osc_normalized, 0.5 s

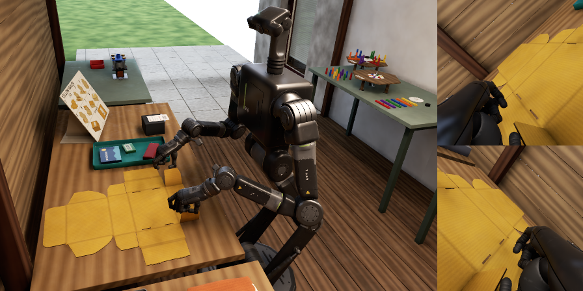R 386 -153 874, 25 7 -96, 93 26 26, 26, tips 17 19 106, 16 78 108, 6 44 75, -10 40 66, -21 39 59. L 387 148 875, 26 -7 -96, -93 25 -27, 26, tips 18 -19 106, 16 -78 108, 6 -43 74, -10 -40 66, -21 -39 59. Base. Camera 656 1136 1728, -33 -81 -48, -94 35 5

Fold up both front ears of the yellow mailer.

[0.004, 0.237, -0.057, 0.000, 0.000, 0.000, 0.37, -0.011, -0.016, 0.000, 0.000, 0.000, 0.000, 0.000, 0.000, 0.000, 0.000, 0.000, 0.000, 0.000, 0.000, 0.000, 0.008, -0.236, -0.052, 0.000, 0.000, 0.000, 0.36, -0.018, 0.012, 0.004, 0.000, 0.000, 0.000, 0.000, 0.000, 0.000, 0.000, 0.000, 0.000, 0.000, 0.000, 0.000, 0.000, 0.000, 0.000]
